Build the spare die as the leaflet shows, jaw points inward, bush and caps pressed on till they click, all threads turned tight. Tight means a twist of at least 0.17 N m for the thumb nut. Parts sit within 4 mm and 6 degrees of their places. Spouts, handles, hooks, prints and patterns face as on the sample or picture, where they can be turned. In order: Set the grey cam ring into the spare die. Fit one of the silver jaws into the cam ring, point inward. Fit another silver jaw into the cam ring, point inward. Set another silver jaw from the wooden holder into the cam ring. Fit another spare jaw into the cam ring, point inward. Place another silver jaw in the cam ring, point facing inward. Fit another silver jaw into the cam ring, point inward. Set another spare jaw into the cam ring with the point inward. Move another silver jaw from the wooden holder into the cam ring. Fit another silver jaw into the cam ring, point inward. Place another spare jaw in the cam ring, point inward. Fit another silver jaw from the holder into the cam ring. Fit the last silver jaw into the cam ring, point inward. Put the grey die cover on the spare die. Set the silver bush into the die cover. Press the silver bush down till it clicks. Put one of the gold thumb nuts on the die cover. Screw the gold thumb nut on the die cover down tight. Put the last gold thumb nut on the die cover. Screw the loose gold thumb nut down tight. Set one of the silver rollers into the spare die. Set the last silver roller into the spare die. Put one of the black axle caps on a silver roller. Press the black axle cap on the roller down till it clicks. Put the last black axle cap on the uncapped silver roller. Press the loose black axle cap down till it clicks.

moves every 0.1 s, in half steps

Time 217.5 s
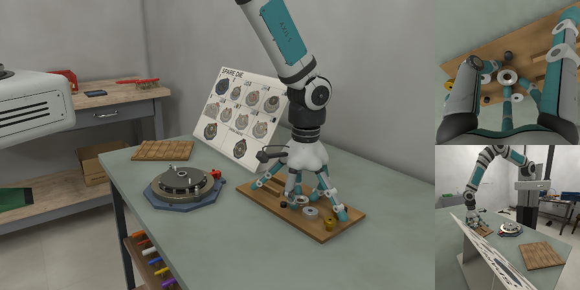C522 R544602416500600500565500576047t500469647i607465634m519526646r481525646l387464629e483460392

hold
Rt500502500i506498495m499499500r501499500
Rt500505500m497496500r503496500
Rm495493500r505493500
Rt500505500m498496500r503496500
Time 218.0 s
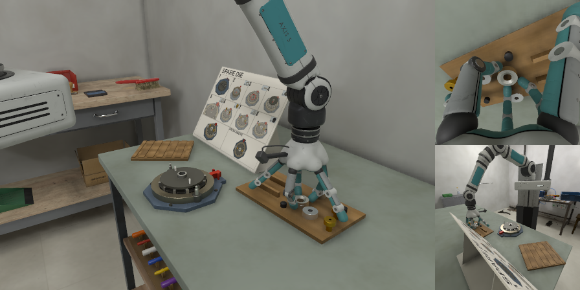C522 R544602416500600500565500576040t500473647i611464631m516523647r484522647l387464629e483460392

Rt500505500m497496500r503496500
Rt500501500m500499500r501499500
Rt500510495i499500500m494492496r506492495l503501503
Rt500519489i497501503m490486491r511484490l506501505
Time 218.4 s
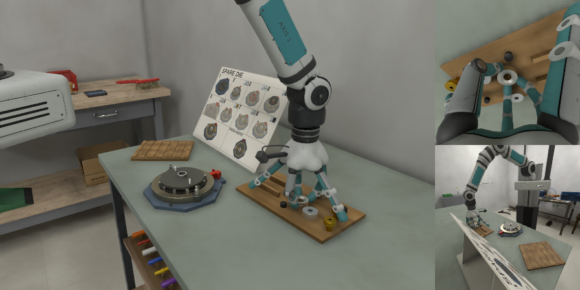C522 R544602416500600500565500576033t500475646i610464632m514520646r486520647l388464630e483460392

R498496500t500525484i494502505m486481487r514480486
R496478500t500524485i494502505l506502505
R488456503t500519490i494502505m491486492r510483491l506502505
R463440511t500516492i494502504m492488493r509485492l506502505
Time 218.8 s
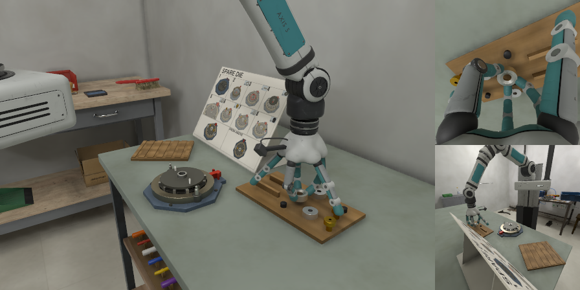C522 R542596417500600500565499576032t500476645i603466638m513519646r486520646l395466636e482456392

R434438521t500517491m491487493r510484491l506502504
R411456527t500520489m490485491r511482489l506502504
R401478530t500523486m489483489r512480487l506502504
R397492531t500524486m488482489r513479487l507502504
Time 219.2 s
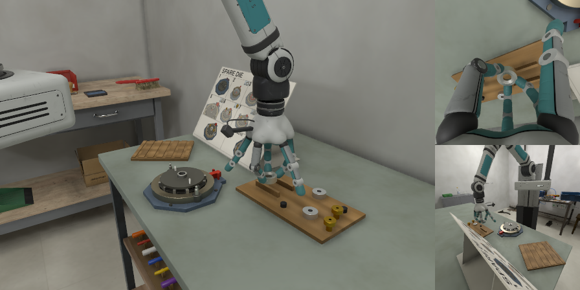C522 R523589423501600500565499576031t500476646i595469643m513519646r486520646l402468641e472443395

R397496531l506502504
R395498531
R395498529500500502500l504501502
R397498529r512479487l501500500
